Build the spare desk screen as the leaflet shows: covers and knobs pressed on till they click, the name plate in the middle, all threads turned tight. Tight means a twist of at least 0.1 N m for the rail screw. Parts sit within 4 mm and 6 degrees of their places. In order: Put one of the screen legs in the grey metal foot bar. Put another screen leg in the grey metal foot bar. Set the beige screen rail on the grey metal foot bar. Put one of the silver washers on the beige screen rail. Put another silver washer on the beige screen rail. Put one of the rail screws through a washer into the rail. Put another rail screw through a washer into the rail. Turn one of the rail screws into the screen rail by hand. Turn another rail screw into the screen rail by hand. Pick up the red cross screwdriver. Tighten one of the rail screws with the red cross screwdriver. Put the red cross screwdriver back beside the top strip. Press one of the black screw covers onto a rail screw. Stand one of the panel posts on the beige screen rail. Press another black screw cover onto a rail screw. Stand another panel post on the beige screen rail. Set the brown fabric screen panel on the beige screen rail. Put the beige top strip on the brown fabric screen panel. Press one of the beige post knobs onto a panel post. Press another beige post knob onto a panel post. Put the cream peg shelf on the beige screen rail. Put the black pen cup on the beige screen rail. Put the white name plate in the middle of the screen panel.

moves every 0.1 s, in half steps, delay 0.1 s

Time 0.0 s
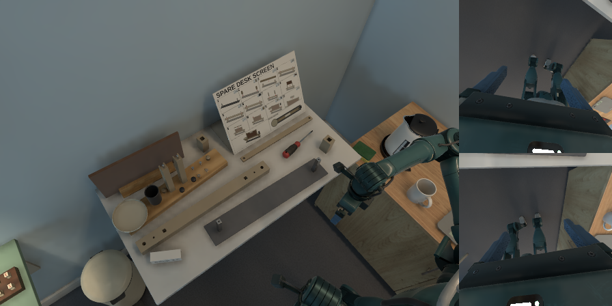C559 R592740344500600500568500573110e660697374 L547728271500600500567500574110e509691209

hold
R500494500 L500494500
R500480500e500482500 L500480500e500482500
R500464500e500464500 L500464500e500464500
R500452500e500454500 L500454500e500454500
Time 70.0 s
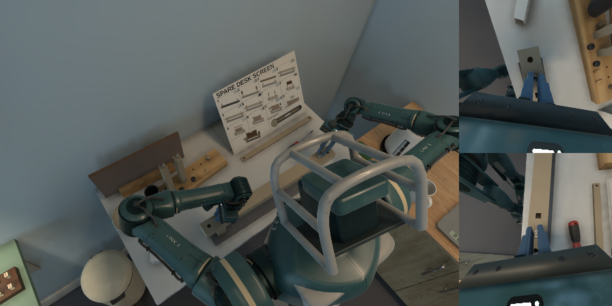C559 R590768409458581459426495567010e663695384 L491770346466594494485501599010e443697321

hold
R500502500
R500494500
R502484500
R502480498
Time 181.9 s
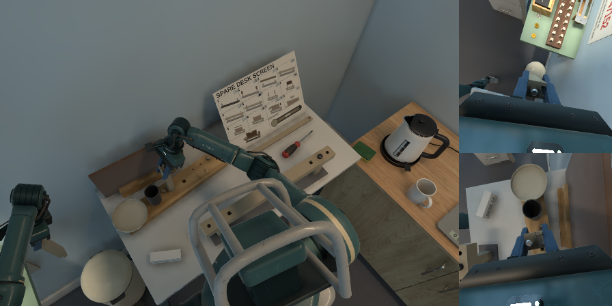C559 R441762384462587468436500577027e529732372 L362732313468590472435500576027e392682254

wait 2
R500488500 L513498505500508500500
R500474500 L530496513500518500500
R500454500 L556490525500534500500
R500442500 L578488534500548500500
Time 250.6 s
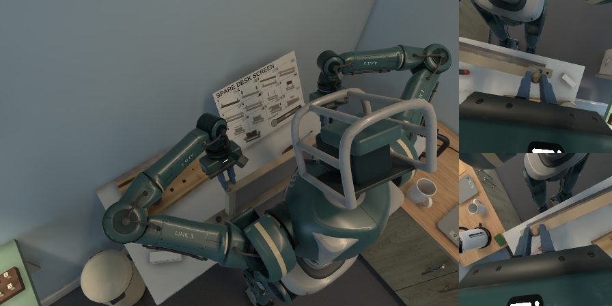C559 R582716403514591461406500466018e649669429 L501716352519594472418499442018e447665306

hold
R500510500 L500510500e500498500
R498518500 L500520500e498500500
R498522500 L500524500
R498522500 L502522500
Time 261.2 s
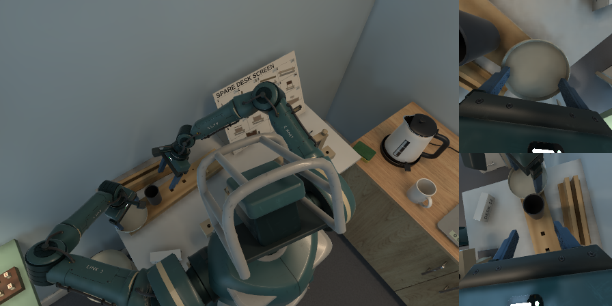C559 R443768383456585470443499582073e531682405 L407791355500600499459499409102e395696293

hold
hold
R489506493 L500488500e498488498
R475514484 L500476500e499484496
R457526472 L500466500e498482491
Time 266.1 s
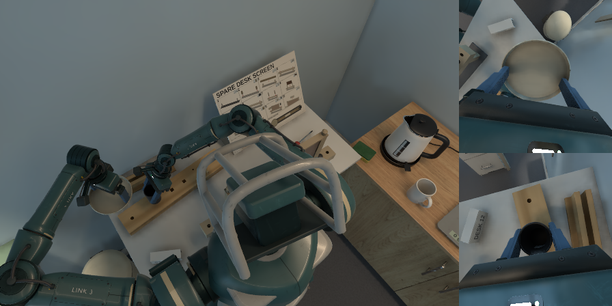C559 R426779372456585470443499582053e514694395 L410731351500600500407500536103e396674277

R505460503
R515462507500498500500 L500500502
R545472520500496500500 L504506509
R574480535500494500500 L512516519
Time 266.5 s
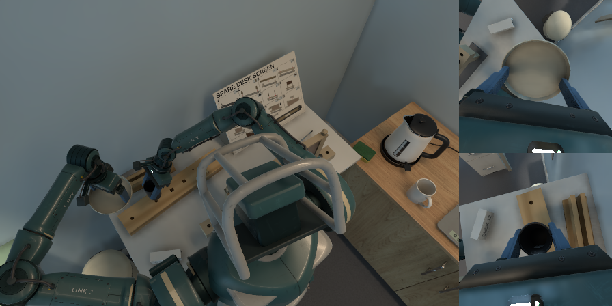C559 R431771374457585470442499581053e519687398 L410731351500600500407500536103e396674278

R591484543500492500500 L524530538
R596484546498490500500 L533544553e509500561
R596484546498490500500 L539552562
R599484545500490500500 L542556567
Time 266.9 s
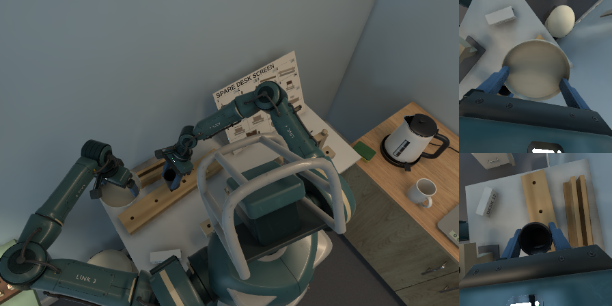C559 R448768383458585467438499578053e532683406 L415739360499600499407500536103e397675286

R600486545500490498500 L544558569
R599486545500490498500 L542558569
R596484546500490500500 L538554566
R598484547500490500500 L536548559
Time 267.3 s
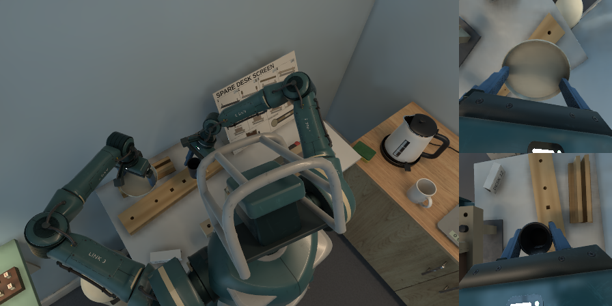C559 R472764394461585465432499573053e559680413 L426753377499600499407500536103e403680308

R598484547498492500500 L527534543
R596484546498492498500 L517522526
R597484544500490498500e599522490 L508510512
R599484545500490500500e598524483
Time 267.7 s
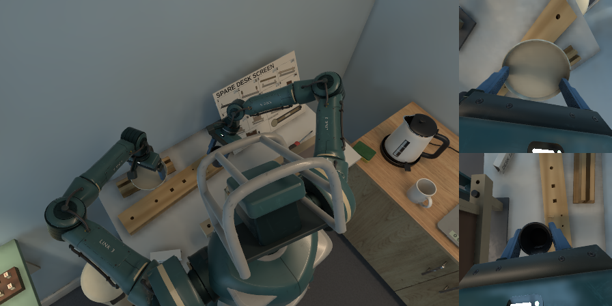C559 R493761403463585462427499568053e580682412 L430758383499600499407500536103e406684315

R600484547500492500500e587518479
R598484547500492498500
R598486547500490498500
R598484549500490500500
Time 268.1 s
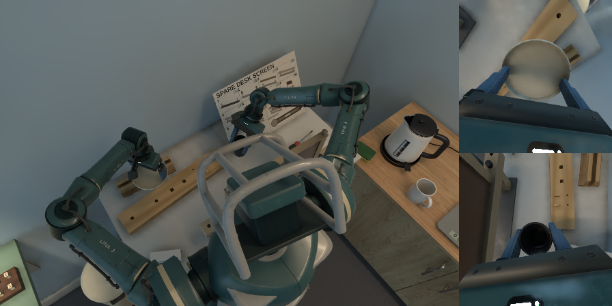C559 R512758412465585460423499564053e595685408 L430758383499600500407499536103e406684315

R598484549500490500500e560522471
R600484549500490498500e552516471
R600486549500492498500
R596484546500492498500
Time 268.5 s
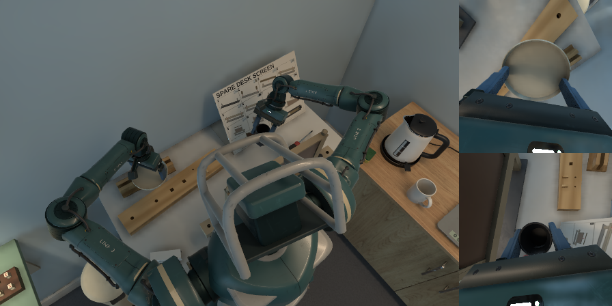C559 R536754423468585458419499558053e610689400 L430758383499600500407500536103e406684315

R591484543500492498500
R581488539500492498500
R562490533500494500500
R542492524498496500500
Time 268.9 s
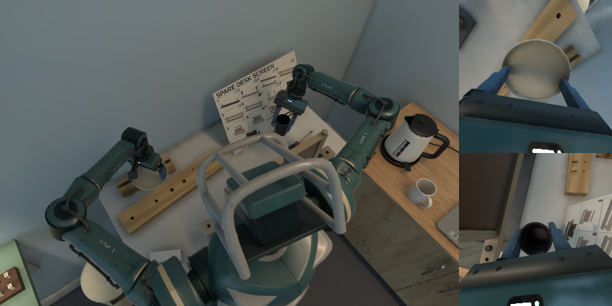C559 R554751430471585456416499554053e615691396 L430758383499600500407499536103e406684315

R522496511
hold
hold
R500500502
hold
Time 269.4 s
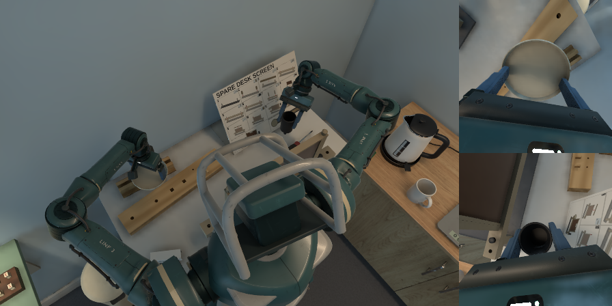C559 R557751432472585455415500553053e615691396 L430758383499600500407499536103e406684315

hold
B494495500
B484488500
R504500499502500500500 B474480500
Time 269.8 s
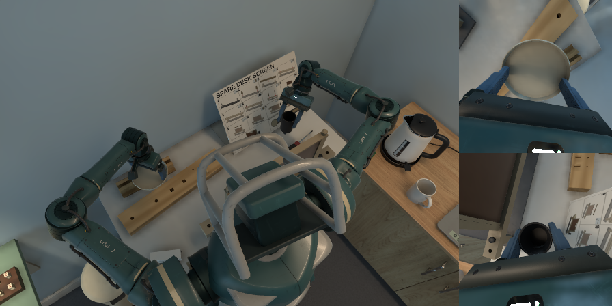C559 R558751432472585455415500553053e618691395 L431759383500600500407500536103e410684314

R507498497 B467474500
B463470501
B463470501
B467473501
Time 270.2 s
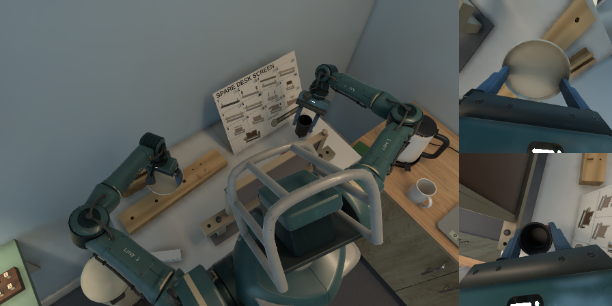C559 R576750426472585456415499553053e637691389 L449758377499600500407500536103e428684308

B473479500
B483487500
hold
hold
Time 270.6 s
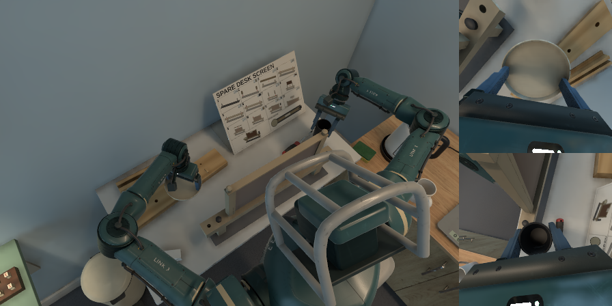C559 R589750422471585456415499553053e647691386 L462758373499600500407499536103e438684305

B500500500
hold
hold
hold
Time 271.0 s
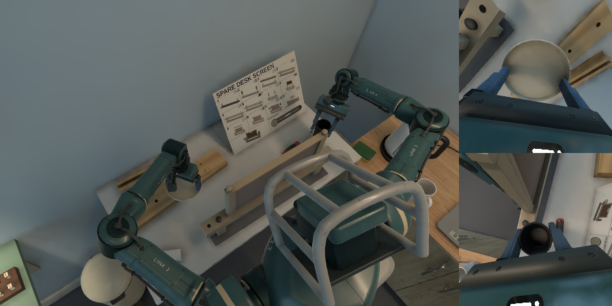C559 R588750422472585456415500553053e646691386 L461758373499600500407500536103e438684305

hold
R507500489 L507500489
R518500475 L517500477
R530498460 L530498460
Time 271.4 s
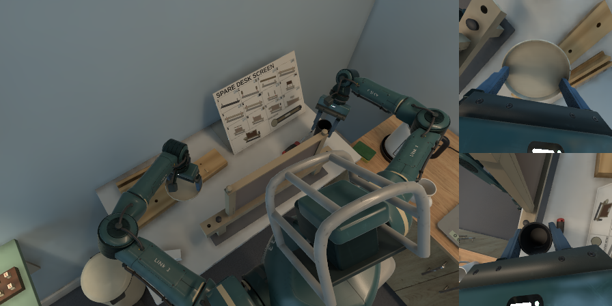C559 R589751421472585456415500553053e647691386 L462758372499600500407500536103e438684304

R536498449 L536500449
R533498454 L531500454
R522498468 L522500468
R509500486 L509500486
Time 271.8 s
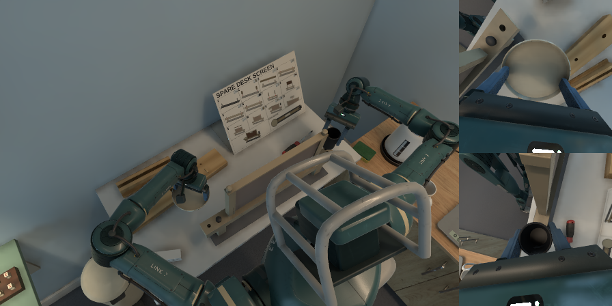C559 R596750411472585456415499553053e657695376 L469758362499600500407499536103e435682299

hold
hold
hold
R503506503 L509502490
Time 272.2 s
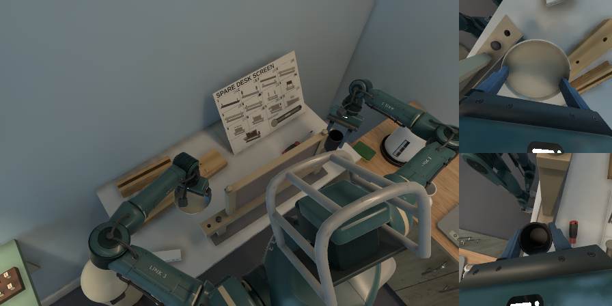C559 R597750410472585456415499553053e658695375 L470758361499600500407499536103e435682299

R504514509 L518504475
R506518512502500500500 L529506455
R504516509 L541508437
R503512505 L547508429e491490477
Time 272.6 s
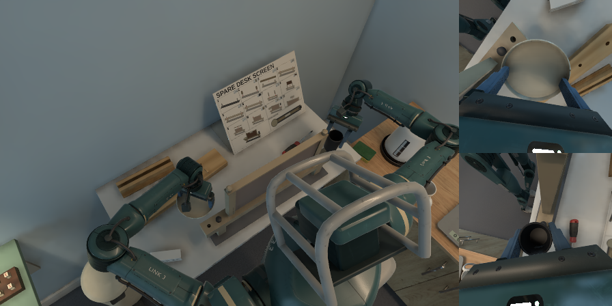C559 R597753411472585456415499553053e657695376 L474759356499600500407499536103e434682297

R502510502 L544508432e495492485
R500510502 L534508448e498496491
R498508500 L522506468
R500504500 L510506484
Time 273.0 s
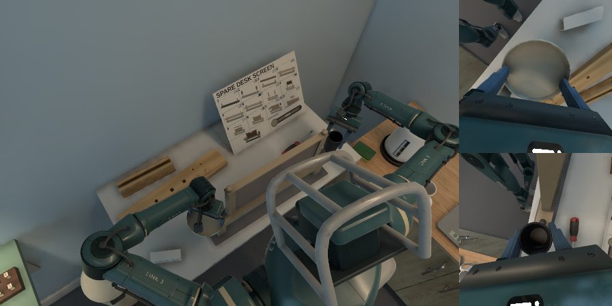C559 R598756412472585456415499553053e657695377 L483761342499600500407499536103e433680293

R500502500 L503508495
L500510500
L500508502
L500508500
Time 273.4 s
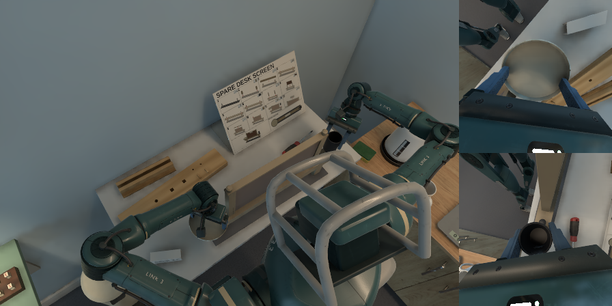C559 R598756412472585456415499553053e657695377 L484762340499600500407499536103e433681293

R500500500
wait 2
L498506500
hold
L498504502
hold
L496504501
